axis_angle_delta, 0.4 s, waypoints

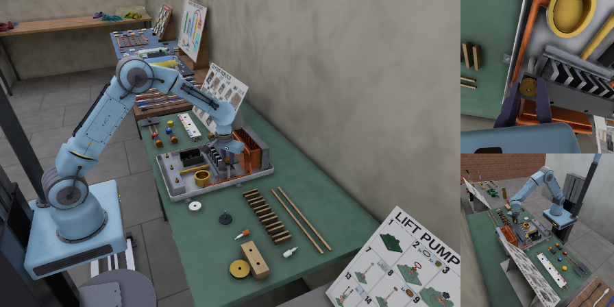R 608 41 103, 0 0 -100, -56 83 0, 26. Base. Camera 284 -844 772, 30 77 -57, 92 -38 -3

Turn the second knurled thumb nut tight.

position: 1.2 0.2 -0.1; rotation: -0.01 0.00 -1.00 53.7; gripper: 0.0
base: 0.0 0.0 0.0
